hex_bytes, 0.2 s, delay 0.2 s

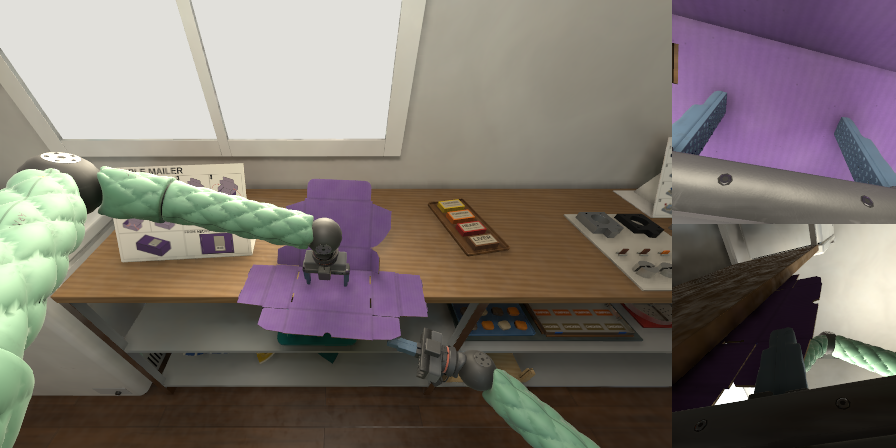R 145 687 334, -95 -2 32, -32 0 -95, 0. L -28 644 499, 1 99 13, 100 0 -8, 100. Base. Head 0 40. Camera 1480, 0 65 76, 100 0 0

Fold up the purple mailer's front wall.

6D083E82689F877802FFF800800800800800800176800800800800800
